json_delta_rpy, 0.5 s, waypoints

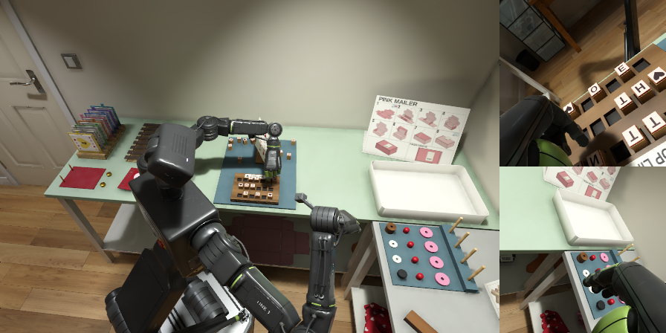R 361 -375 291, 0 0 -100, 100 0 0, 96, tips 15 -12 123, 21 106 124, 4 106 125, -13 107 122, -28 104 102. L 500 86 72, 1 1 -100, 70 71 1, 15, tips 15 -26 124, 16 -68 126, 6 -43 73, -10 -41 64, -21 -39 59. Base. Camera -138 -607 1107, 42 55 -72, 78 -62 -2

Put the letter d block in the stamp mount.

{"right": {"position": {"x": -0.6, "y": 0.7, "z": 0.4}}, "left": {"position": {"x": -59.9, "y": 88.2, "z": 50.1}, "rotation": {"roll": -0.2, "pitch": 0.2, "yaw": 14.7}, "thumb": {"thumb_x": 0.2, "thumb_y": 0.1, "thumb_z": 0.0}, "index": {"index_x": -0.1, "index_y": 1.0, "index_z": 0.0}, "middle": {"middle_x": -0.2, "middle_y": -0.8, "middle_z": 1.7}, "ring": {"ring_x": 0.0, "ring_y": 0.5, "ring_z": 1.4}, "little": {"little_x": 0.4, "little_y": 0.0, "little_z": 0.1}}, "base": {"forward": 0.1, "left": 0.0, "turn_left": 0.0}}
